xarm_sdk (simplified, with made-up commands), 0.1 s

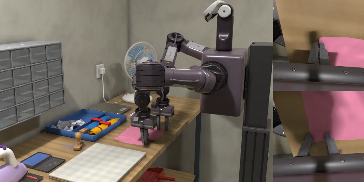R 336 5 833, 0 0 -100, 100 -5 0, 30. L 351 205 841, -1 -14 -99, 100 -4 0, 2. Base. Camera -156 1450 1405, 39 -89 -24, -92 -40 -1
right.set_servo_cartesian([336.2, 5.4, 833.2, -180.0, 0.0, 86.9])
right.set_gripper_position(229)
left.set_servo_cartesian([351.0, 204.7, 841.4, -179.9, 8.0, 87.9])
left.set_gripper_position(14)
base.move(0.0, 0.0, 0.0)

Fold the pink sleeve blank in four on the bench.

right.set_servo_cartesian([335.6, 4.7, 831.7, -179.7, 0.1, 86.8])
right.set_gripper_position(168)
left.set_servo_cartesian([351.1, 204.8, 841.4, -179.9, 8.0, 88.0])
left.set_gripper_position(22)
base.move(-0.1, 0.0, 0.0)
